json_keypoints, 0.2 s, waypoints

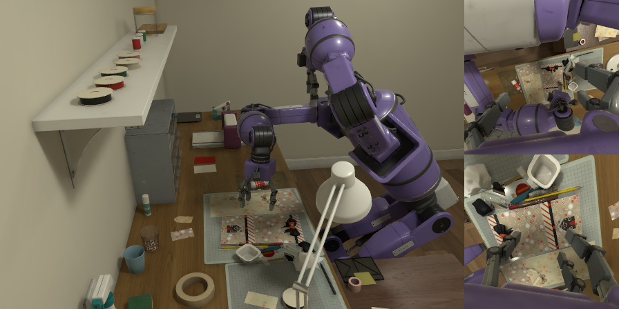R 523 166 126, 5 4 -100, 87 -50 2, 86. L 329 109 473, -2 0 -100, 0 100 0, 128. Camera 681 1264 869, -6 -89 -45, -100 8 -3
{"right": {"points": [517.6, 160.5, 246.3, 477.1, 192.0, 125.5, 569.1, 139.5, 127.4]}, "left": {"points": [331.0, 108.5, 593.5, 328.6, 182.6, 473.5, 328.6, 34.6, 473.4]}}

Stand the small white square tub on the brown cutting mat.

{"right": {"points": [534.7, 208.7, 242.1, 499.3, 247.5, 122.0, 583.1, 182.7, 123.0]}, "left": {"points": [331.0, 108.9, 593.4, 328.6, 182.7, 473.3, 328.6, 34.7, 473.5]}}
